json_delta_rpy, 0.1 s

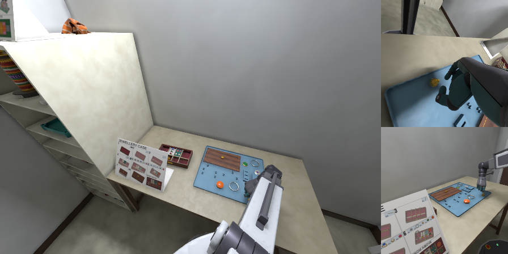R 321 -320 49, 0 -15 -99, -1 99 -15, 5, tips 18 31 104, 18 65 105, 6 36 87, -8 32 78, -18 32 70. Base. Camera 36 151 934, 76 -17 -63, -22 -98 0

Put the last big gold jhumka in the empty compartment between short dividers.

{"arm": {"position": {"x": -3.9, "y": 0.9, "z": -4.0}}}
